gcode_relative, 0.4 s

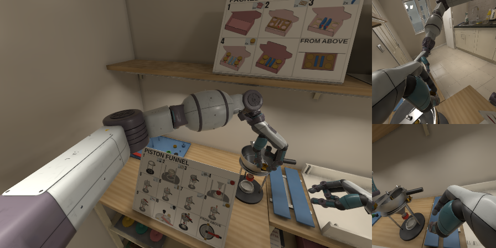R 517 -445 175, 27 71 -65, 93 -36 0, 10, tips 21 37 153, 23 80 154, 8 54 93. L 562 -251 267, -25 8 -97, 40 92 -3, 3, tips 23 -42 152, 26 -74 154, 9 -56 78. Base. Camera 138 10 696, 85 9 -52, 10 -99 0

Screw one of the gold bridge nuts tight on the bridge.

T1 G91 G1 X0.0 Y0.0 Z0.0 A0.0 B0.0 C0.0 S10.1
T2 G91 G1 X0.3 Y0.1 Z0.0 A-0.2 B0.1 C0.0 S3.9
T2 M100 (thumb) -1.2 34.1 14.1
T2 M100 (index) -4.1 -31.6 14.9
